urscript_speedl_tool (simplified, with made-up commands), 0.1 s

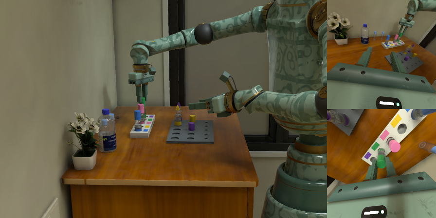R -101 404 1746, 1 100 0, -64 1 -77, 23. L 107 329 1326, -76 20 62, 64 0 77, 52. Base. Camera 520, -1 25 97, 100 2 0

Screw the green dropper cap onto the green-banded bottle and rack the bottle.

right: speedl(in_tool([0.000, 0.000, 0.000, 0.00, 0.00, 0.00]), a=5)
right: rq_move(223)
left: speedl(in_tool([0.000, 0.000, 0.000, 0.00, 0.00, 0.00]), a=5)
left: rq_move(134)
set_base([0.000, 0.000, 0.00])
